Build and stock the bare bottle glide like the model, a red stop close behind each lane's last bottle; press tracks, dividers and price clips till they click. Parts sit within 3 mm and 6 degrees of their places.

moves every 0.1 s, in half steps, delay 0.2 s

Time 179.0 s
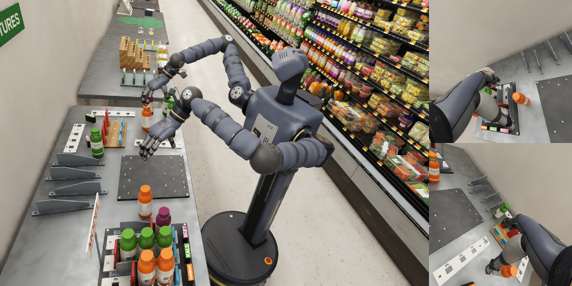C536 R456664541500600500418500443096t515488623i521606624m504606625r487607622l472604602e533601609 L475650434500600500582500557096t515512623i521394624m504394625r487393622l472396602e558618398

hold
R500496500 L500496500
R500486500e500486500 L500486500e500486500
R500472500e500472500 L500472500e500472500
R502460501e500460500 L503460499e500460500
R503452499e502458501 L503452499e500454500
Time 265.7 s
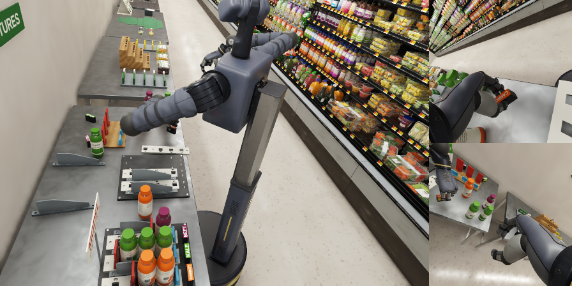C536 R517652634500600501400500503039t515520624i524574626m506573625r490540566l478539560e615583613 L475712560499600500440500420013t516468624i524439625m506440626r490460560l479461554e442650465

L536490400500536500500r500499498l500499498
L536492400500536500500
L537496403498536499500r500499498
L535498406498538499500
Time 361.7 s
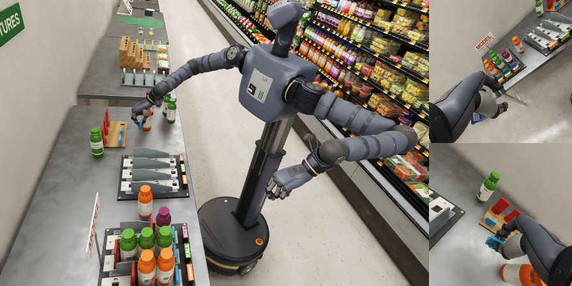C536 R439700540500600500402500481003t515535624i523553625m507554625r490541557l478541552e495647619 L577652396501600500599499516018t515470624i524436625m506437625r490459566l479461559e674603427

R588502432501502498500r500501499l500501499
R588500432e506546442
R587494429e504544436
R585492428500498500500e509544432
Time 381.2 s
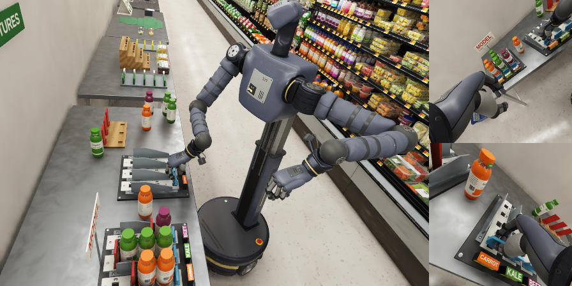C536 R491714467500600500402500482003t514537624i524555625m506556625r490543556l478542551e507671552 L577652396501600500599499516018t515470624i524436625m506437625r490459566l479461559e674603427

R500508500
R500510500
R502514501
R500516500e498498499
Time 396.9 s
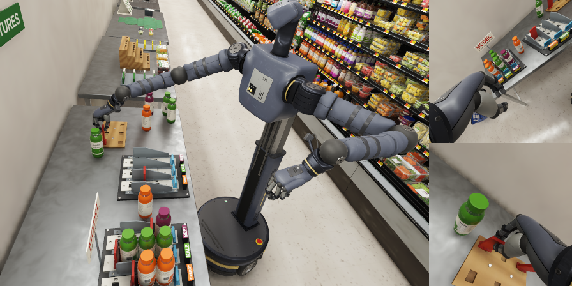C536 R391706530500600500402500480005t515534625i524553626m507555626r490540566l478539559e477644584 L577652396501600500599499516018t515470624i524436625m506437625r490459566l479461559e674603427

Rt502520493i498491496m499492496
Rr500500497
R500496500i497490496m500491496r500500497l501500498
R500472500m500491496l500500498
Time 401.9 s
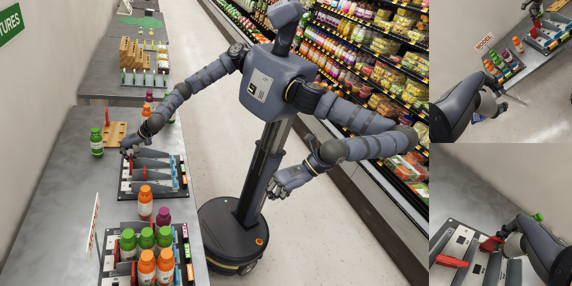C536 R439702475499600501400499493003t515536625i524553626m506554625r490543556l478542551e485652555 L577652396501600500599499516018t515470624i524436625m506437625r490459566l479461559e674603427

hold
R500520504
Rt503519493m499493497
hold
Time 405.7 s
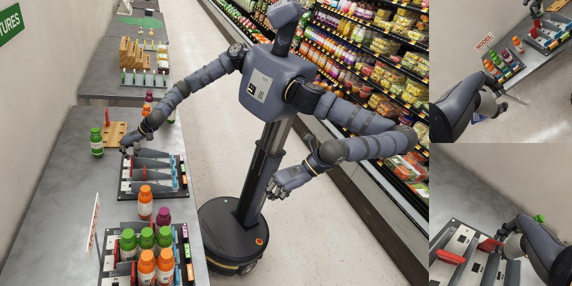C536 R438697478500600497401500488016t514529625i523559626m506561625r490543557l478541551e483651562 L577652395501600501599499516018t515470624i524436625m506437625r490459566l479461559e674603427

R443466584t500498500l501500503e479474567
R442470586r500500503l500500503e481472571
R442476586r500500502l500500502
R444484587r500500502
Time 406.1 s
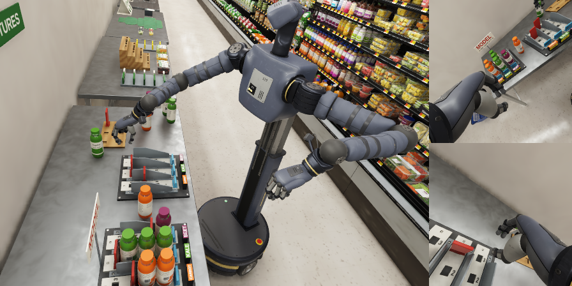C536 R426690496501600498401501488032t515523625i523570626m506570625r490541563l478540557e478646576 L577652396501600500599499516018t515470624i524436625m506437625r490459566l479461559e674603427

R445490589
R444494591l500500501
R444496591502498501500r500499501
R446502592e501476555
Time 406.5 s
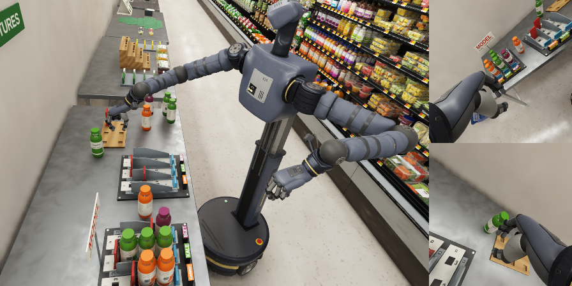C536 R414687515501600498401501488032t515523625i523570626m506570625r490541565l478540558e478642590 L577652396501600501599499516018t515470624i524436625m506437625r490459566l479461559e674603427

R446504592l501499501
R446506592500498500500
R448510591
R450514592502498501500
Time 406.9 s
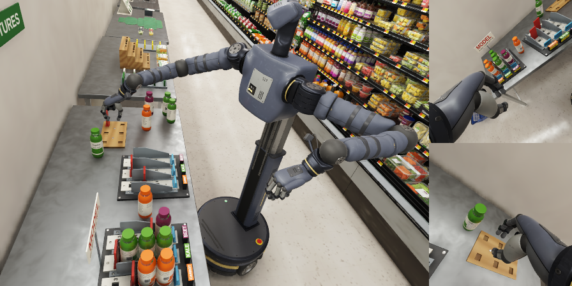C536 R402688534501600499401501486032t515523625i523570626m506570625r490540566l479539560e478638601 L577652396501600501599499516018t515470624i524436625m506437625r490459566l479461559e674603427

R450518592502498501500
R451524590500496500500
R454528589500496500500
R458526584502496501500
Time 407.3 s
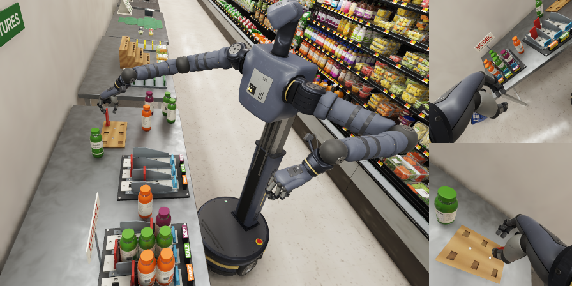C536 R391692554501600499401501484032t515523625i523570626m506570625r490540566l479539560e480636606 L577652396501600500599499516018t515470624i524436625m506437625r490459566l479461559e674603427

R462524575502496501500
R472518553
R483512532499498502500
R491506516
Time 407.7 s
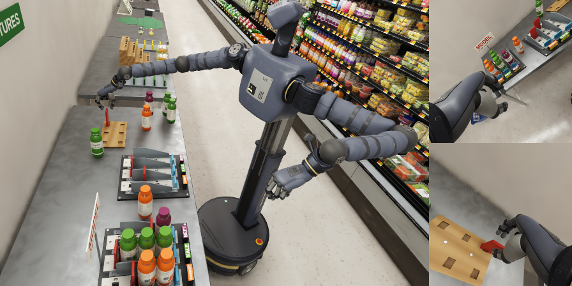C536 R383697569501600500402501481032t515523625i523570626m506570625r490540566l479539560e479636606 L577652396501600500599499516018t515470624i524436625m506437625r490459566l479461559e674603427

R496502509
hold
hold
hold
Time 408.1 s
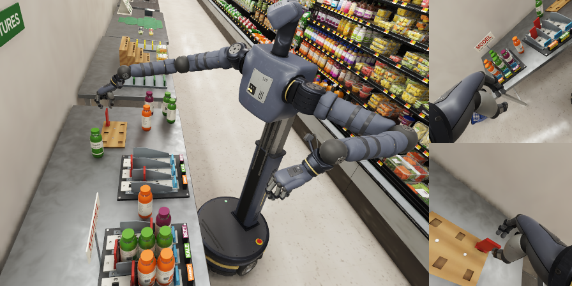C536 R382698572500600500402500481032t515523625i523570626m506570625r490540566l479539560e479636605 L577652396501600500599499516018t515470624i524436625m506437625r490459566l479461559e674603427

R500522500502498501500t500506500i500493500m500495500
R501542498
R501544498t500506500i500492500m500495500
R501532498t500506500i500492499m500495500
R500516500t500505500i500492499m500495500
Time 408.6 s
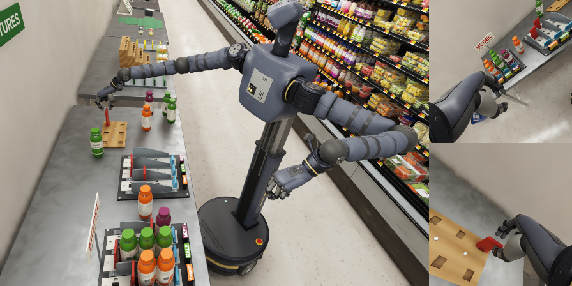C536 R382703572500600500402500480022t515528625i523564626m506566626r490540566l479539560e479638603 L577652396501600500599499516018t515470624i524436625m506437625r490459566l479461559e674603427

Rt500505500i500493500m500495500
Rt500506500i500495500m500494500
Rt500506500i500494500m500494500
Rt500501499i500498499m500494499
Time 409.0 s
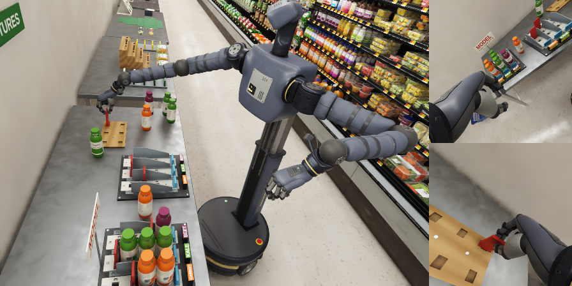C536 R382706572500600500402500480009t515534625i524556626m506560626r490540566l479539560e479639602 L577652396501600500599499516018t515470624i524436625m506437625r490459566l479461559e674603427

Rt501505499i499496499m500498499
Rt501513496i499495498m500497498r500500498l500500498
Rt502520493i498492497m500495497r500500497
Rt502520493i498490496m499492496r500500497l501500497
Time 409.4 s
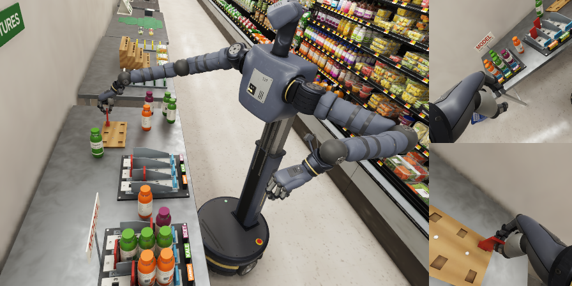C536 R382706572500600501402500480005t515535625i524554626m506556626r490540566l479539560e479639602 L577652396501600500599499516018t515470624i524436625m506437625r490459566l479461559e674603427

Ri497489496m499491496r500500497
R500496500r500500497l501501497
R500472500r500500497e498482514
R500440500
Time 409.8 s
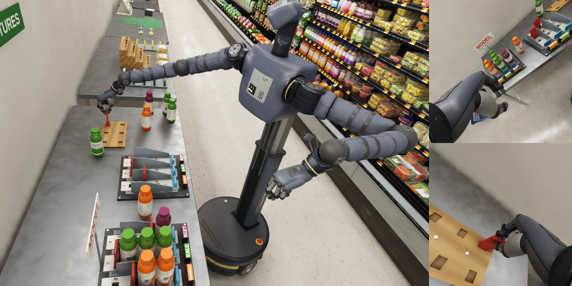C536 R382706572500600500402500480003t514537625i524554626m506556625r490540562l479539556e479639602 L577652396501600500599499516018t515470624i524436625m506437625r490459566l479461559e674603427

R503410499t503519493m500492496r500500497l500500498
R506396496
R510388493
R514388489r500501498l500501498
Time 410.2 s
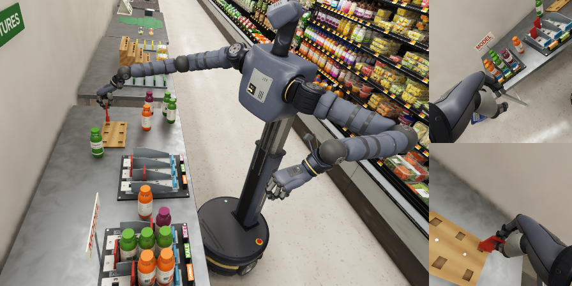C536 R382692571500600501402500480003t514537625i524554626m506556625r490540559l479540554e479632608 L577652396501600500599499516018t515470624i524436625m506437625r490459566l479461559e674603427

R523390482
R536398473501502498500
R553416460500504500500r499501499l500501499
R568438447498504499500e507478523
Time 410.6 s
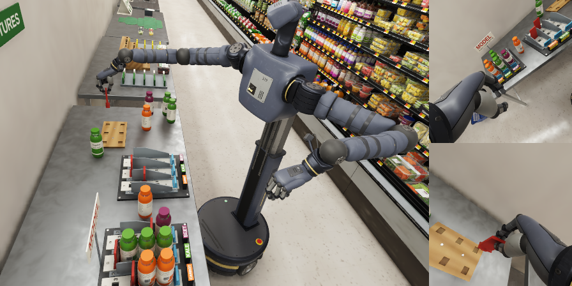C536 R386669568500600501402500480003t514537625i524554626m507556625r491541557l479541552e480625614 L577652396501600500599499516018t515470624i524436625m506437625r490459566l479461559e674603427

R579462437499504497500
R586480431r500502500
R588494426
R585498424
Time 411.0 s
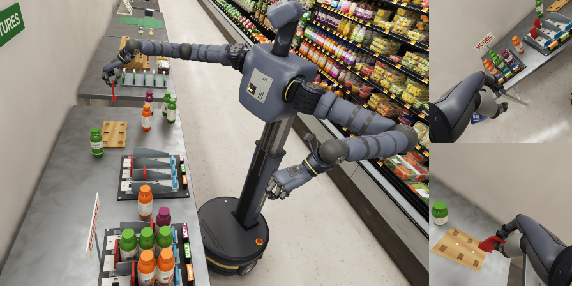C536 R401657557500600500401500483003t514537625i524554626m507556625r490541556l478542551e481622618 L577652396501600500599499516018t515470624i524436625m506437625r490459566l479461559e674603427

R583500423
R583500423498498499500
R584502421500496500500e487518470
R584504421500494500500e483516460
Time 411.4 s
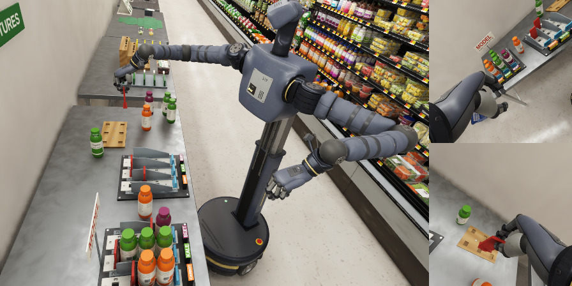C536 R420656541500600500401500483003t514537625i524554626m507556625r490543556l478542551e480625615 L577652396501600500599499516018t515470624i524436625m506437625r490459566l479461559e674603427

R582502420
R583500423
R583500423501498498500
R582502425
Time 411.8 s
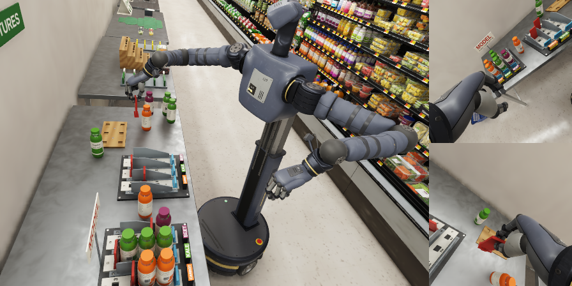C536 R437657524499600500402499481003t514537625i524554626m507556625r490543556l478542551e476630604 L577652396501600500599499516018t515470624i524436625m506437625r490459566l479461559e674603427

R579520430
R573544436e499534438
R557572451e507536459
R539592467498500499500
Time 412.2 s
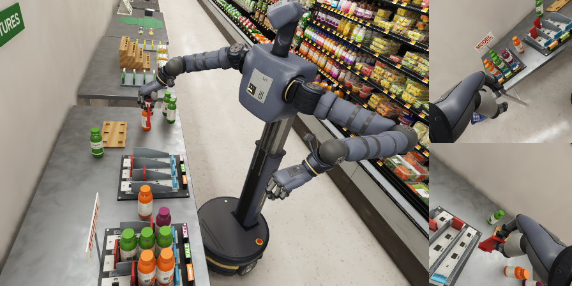C536 R455660509500600500402500480003t514537625i524554626m507556625r490543556l478542551e475637589 L577652396501600500599499516018t515470624i524436625m506437625r490459566l479461559e674603427

R524608480
R516610488
R510604493
R506594496
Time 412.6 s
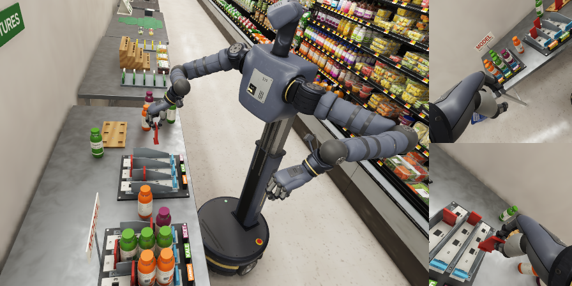C536 R462680502500600500402500480003t514537625i524554626m507556625r490543556l478542551e479646587 L577652396501600500599499516018t515470624i524436625m506437625r490459566l479461559e674603427

R503572499e514520504
R500546500
R497522501
R500510500
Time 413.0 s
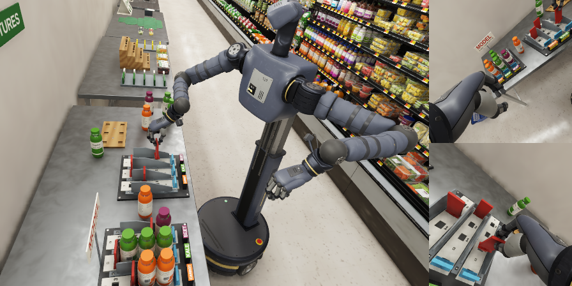C536 R464698501500600500402500480003t514537625i524554626m507556625r490543556l478542551e483651587 L577652396501600500599499516018t515470624i524436625m506437625r490459566l479461559e674603427

hold
hold
hold
R500498500500506500500
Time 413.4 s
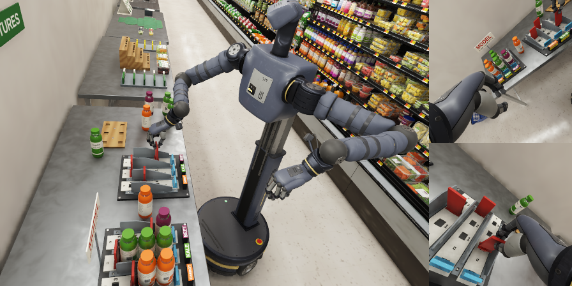C536 R463700501500600500402500480003t514537625i524554626m507556625r490543556l478542551e483652587 L577652396501600500599499516018t515470624i524436625m506437625r490459566l479461559e674603427

R497498501498514499500
R497500501497516501500
R499500502497516501500
R499500502498510499500
hold
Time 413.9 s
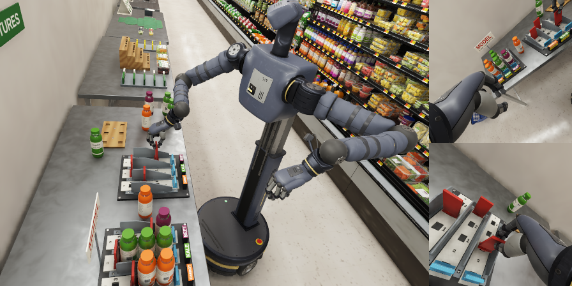C536 R463700501500600498401500489003t514537625i524554626m507556625r490543556l478542551e484653586 L577652396501600500599499516018t515470624i524436625m506437625r490459566l479461559e674603427

R500500500500502500500
hold
R500500500
hold
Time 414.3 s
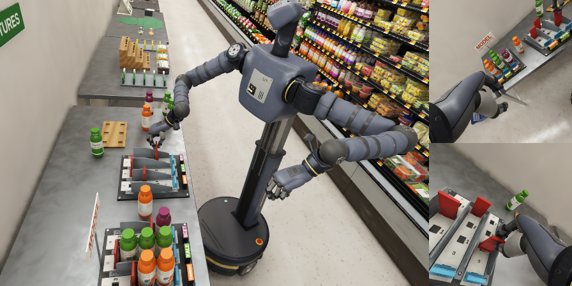C536 R463700501500600498400500493003t514537625i524554626m507556625r490543556l478542551e484654585 L577652396501600500599499516018t515470624i524436625m506437625r490459566l479461559e674603427

hold
R500502500
R499506502
R499508502
R500508500
R500510500
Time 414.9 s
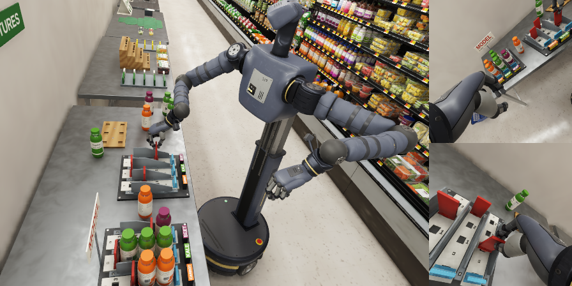C536 R463701501500600498400500493003t514537625i524554626m507556625r490543556l478542551e484654585 L577652396501600500599499516018t515470624i524436625m506437625r490459566l479461559e674603427

R500512500
R500512500t504519493i498489495r500500499
R502508501
R502508501
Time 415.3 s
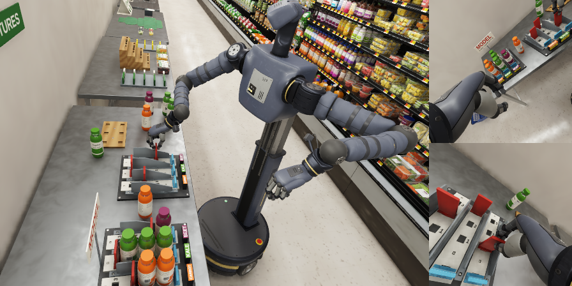C536 R463703501500600498400500493003t515537625i524554626m507556625r490543556l478542551e485655585 L577652396501600500599499516018t515470624i524436625m506437625r490459566l479461559e674603427

R502508501
hold
hold
R500504500t503515495i497492497m499494498
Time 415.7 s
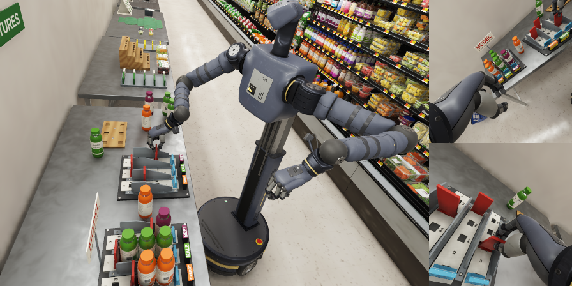C536 R463704501500600498400500493003t515537625i525553626m507556625r490543556l478542551e485655585 L577652396501600500599499516018t515470624i524436625m506437625r490459566l479461559e674603427

Rt501505499i499497499m500498499
Rt500499500i500501500m500501500
R502500501t500498500i500502500m500502500
R502476501t500497500i500503500m500503500
R493448501t500496500i500504500m500504500e485478500
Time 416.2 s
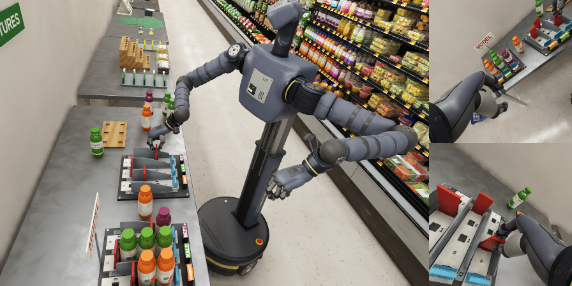C536 R463704501500600498400500493007t515535625i525555626m507557625r490543556l478542551e485655585 L577652396501600500599499516018t515470624i524436625m506437625r490459566l479461559e674603427

R459436499500496500500t500490500i500513500m500511500r500500503l500499504e475464502
R422442498500492500500t500483499i500520499m500518500r500499504l500499503e472458505
R399454501500492500500t500478499i500525499m500523500r500498507l501498506e472460503
R392460502500494500500i499517500m500516500r500499504l500500503e476462500
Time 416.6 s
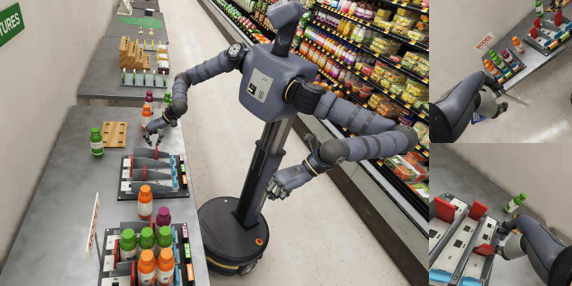C536 R455693501500600498401500490028t515525625i525567626m507569625r490542558l478541553e481649586 L577652396501600500599499516018t515470624i524436625m506437625r490459566l479461559e674603427

R391470504500492500500t500491500i499509500r500501504l500500503
R389478507500488500500r500500502l500500502
R388484509500488500500r500500502
R388488509501488503500
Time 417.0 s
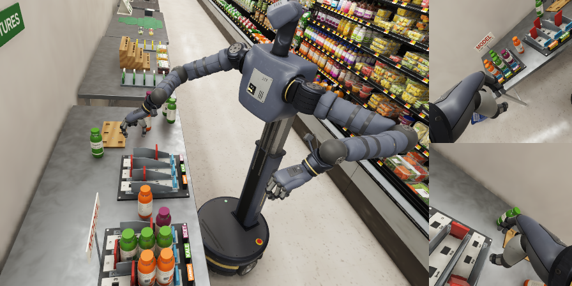C536 R432687502501600499401501483060t515509624i524584625m507584625r490542564l478540557e477642585 L577652396501600500599499516018t515470624i524436625m506437625r490459566l479461559e674603427

R388492509501488503500r500499501l500500501
R388494511500492500500r500499501
R394498512500496500500
R407500511r500500501
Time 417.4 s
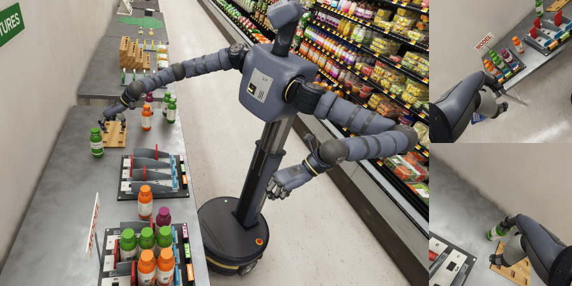C536 R408684504501600499403501476061t515509625i524584625m507584625r490541565l478540559e473637580 L577652396501600500599499516018t515470624i524436625m506437625r490459566l479461559e674603427

R432504509501498503500l501499501
R458508505
R479510502501498503500
R491504500
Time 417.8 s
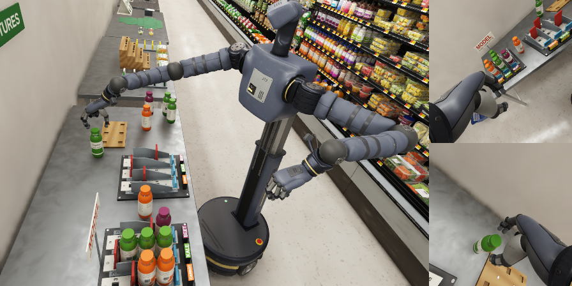C536 R393685506501600500403501474061t515509625i524584625m507584625r490541566l479539560e472633571 L577652396501600500599499516018t515470624i524436625m506437625r490459566l479461559e674603427

R497502501
hold
hold
R500522500t500503500i500496500m500496500
R500540500t500511500i500488500m500488500
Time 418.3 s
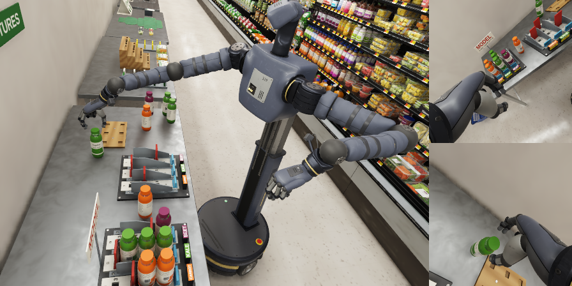C536 R391686506500600500404500474061t515509625i524584625m507584625r490541566l479539560e472633570 L577652396501600500599499516018t515470624i524436625m506437625r490459566l479461559e674603427

R500542500t500511500i500488500m500488500
R498528499t500511500i500488500m500487500
R500514500t500511500i500494500m500494500
R502504501t500502500i500495500m500494500
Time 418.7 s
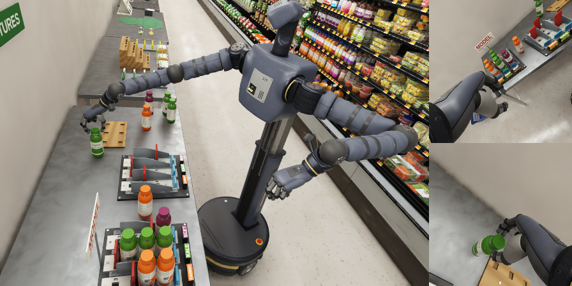C536 R391693506500600500404500474037t515520625i524572625m507572626r490541566l479539560e473636568 L577652396501600500599499516018t515470624i524436625m506437625r490459566l479461559e674603427

Rt501505498i499497499m500496498
Rt502516495i499491497m499490496r500500497l500500498
Rt503529491i498487496m499486494
Rt503531490i498486496m499486494l501500497
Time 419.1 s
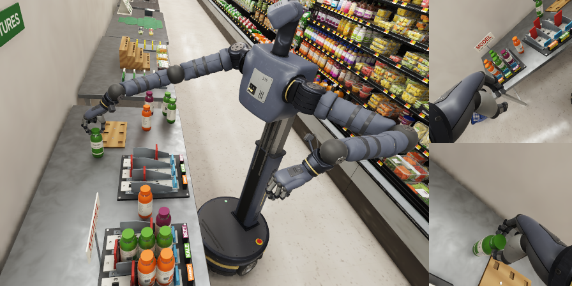C536 R391693506500600500404500474034t515520624i524569625m507569625r490541566l479539559e473636568 L577652396501600500599499516018t515470624i524436625m506437625r490459566l479461559e674603427

Rt503531490i498485496m499485494r500500497l501501497
Rt503530491m499484494
Rr500500497l500500498
Rr500500497l500500498
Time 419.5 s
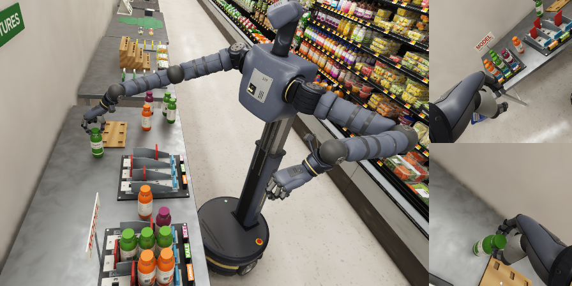C536 R391693506500600500404500474032t515522624i524568625m506569625r490541562l479540556e473636568 L577652396501600500599499516018t515470624i524436625m506437625r490459566l479461559e674603427

Rt502527492i499487496m500486495l500500498
Rt502528491i498486496m500485495r499501497l500501498
R499498502500498500500t502530491i498485496l500501498
R500474500500496500500e492486512
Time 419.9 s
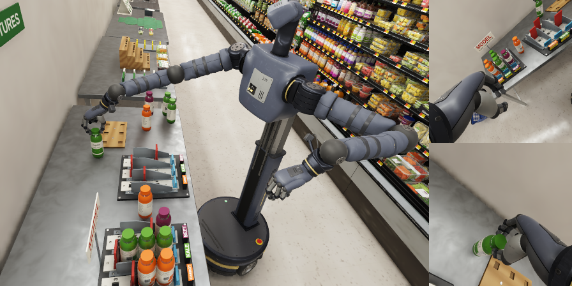C536 R391693506500600500404500474032t515522624i524568625m506569625r490541559l479540553e473636568 L577652396501600500599499516018t515470624i524436625m506437625r490459566l479461559e674603427

R501444498500492500500t502527492i499487497m500486495r500501498l500501498e490476522
R508410497497480501500t501522494i499489497m500488495e485468537
R524392495497468501500t502525493i498487497m500486495r500501499l500501499
R536388494500462500500t502528491i498486496m500485494r500502499
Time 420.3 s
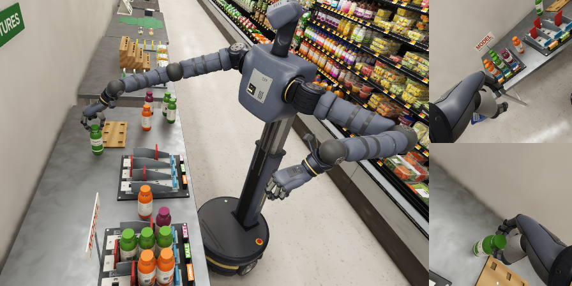C536 R392684505500600500406500466032t515522624i524568625m506569626r490542556l478541551e471632572 L577652396501600501599499516018t515470624i524436625m506437625r490459566l479461559e674603427

R544390489500460500500t503530490i498485495m500484493
R551396488500460500500
R557402486500460500500m499484494
R561414481501460498500i498486496
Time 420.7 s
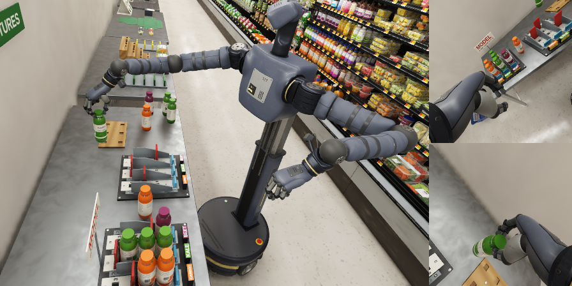C536 R401661504499600500419499441031t514522624i524568625m507569625r490543555l478542551e469626581 L577652396501600500599499516018t515470624i524436625m506437625r490459566l479461559e674603427

R564426478501460498500
R569444474498460499500
R573458469498460499500
R575476466501462498500e500496500
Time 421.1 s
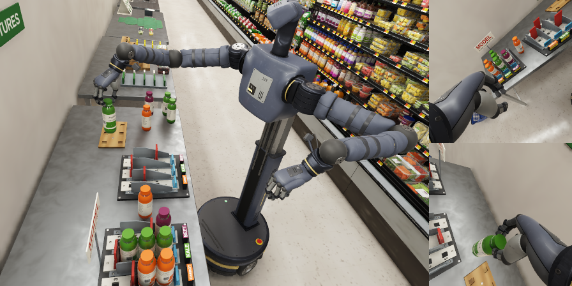C536 R414646499500600500440500420031t514522624i524568625m507569626r490543555l478542551e469622584 L577652396501600500599499516018t515470624i524436625m506437625r490459566l479461559e674603427

R576488462501462498500e500498496
R577502460500462500500
R577514460498460499500
R576528462499460497500
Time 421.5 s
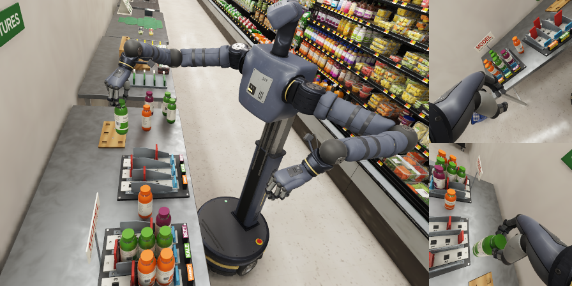C536 R430644491499600500464500407031t514522624i524568625m507569626r490543555l478542551e469622583 L577652396501600500599499516018t515470624i524436625m506437625r490459566l479461559e674603427

R572540462501462498500
R567558464500462500500
R559572465500462500500
R546580475500464500500
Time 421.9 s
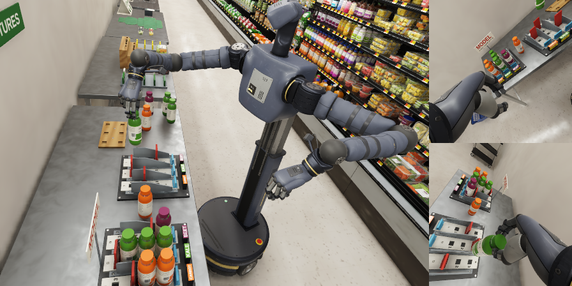C536 R446653483500600500493500400031t514522624i524568625m507569626r490543555l478542551e470628579 L577652396501600500599499516018t515470624i524436625m506437625r490459566l479461559e674603427

R532576482498466499500
R519560493498474499500
R508538497500484500500
R502518501
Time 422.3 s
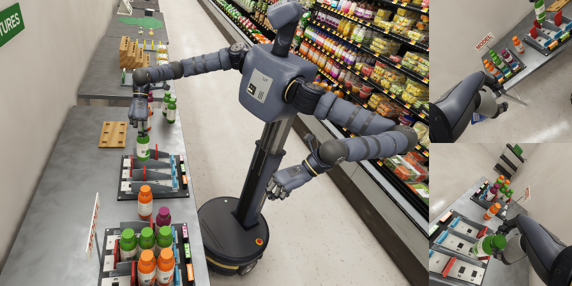C536 R453669479500600499517499401031t514522624i524568625m507569626r490543555l478542551e472635576 L577652396501600501599499516018t515470624i524436625m506437625r490459566l479461559e674603427

R502506501500498500500
hold
R500498500
hold
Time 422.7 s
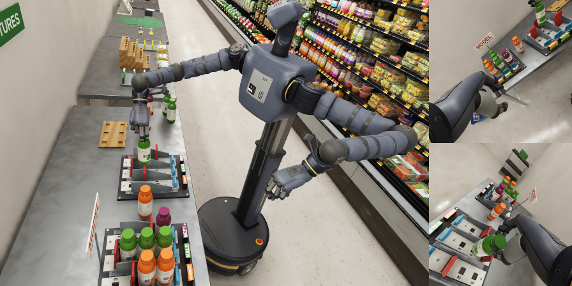C536 R453672479500600500520500402031t514522624i524568625m507569626r490543555l478542551e473636575 L577652396501600500599499516018t515470624i524436625m506437625r490459566l479461559e674603427

hold
R496510498500502500500
R493526497500504500500
R490542498500504500500
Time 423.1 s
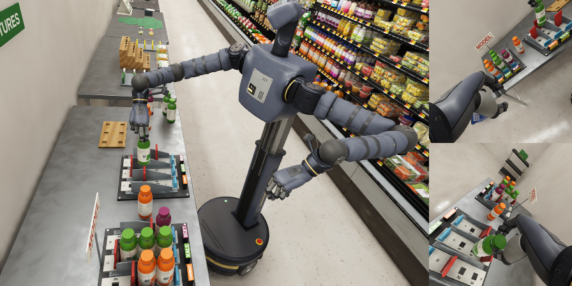C536 R453673479500600500520500402031t514522624i524568625m507569626r490543555l478542551e473637575 L577652396501600500599499516018t515470624i524436625m506437625r490459566l479461559e674603427

R490550498e505512498
R492548499
R494538499t504530490i498485495m499484493
R496524498
